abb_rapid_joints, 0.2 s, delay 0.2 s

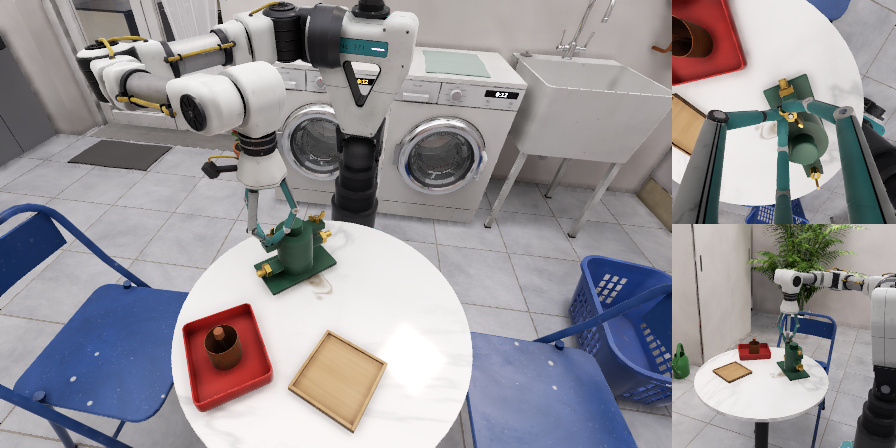R joints 91 40 -80 109 -94 97 70, 477 -86 129, 1 0 -100, -100 2 -1, 5, tips 0 -6 196, 12 -3 197, -7 2 197. Torso joints 249. Camera 911 157 594, -73 -18 -65, -27 96 4
MoveAbsJ [90.7,39.8,-80.4,109.2,-94.2,96.6,69.7], vmax, fine, tool0;
g_MoveTo 4.5;
Set_thumb [0.0,-6.3,196.4];
Set_index [12.2,-3.4,197.5];
Set_middle [-6.8,1.9,196.7];
Set_torso [249.0];

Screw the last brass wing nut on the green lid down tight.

MoveAbsJ [90.7,40.4,-80.5,109.9,-93.5,96.6,55.6], vmax, fine, tool0;
g_MoveTo 19.2;
Set_thumb [0.0,-20.5,198.4];
Set_index [18.3,5.4,198.4];
Set_middle [-16.0,10.0,198.8];
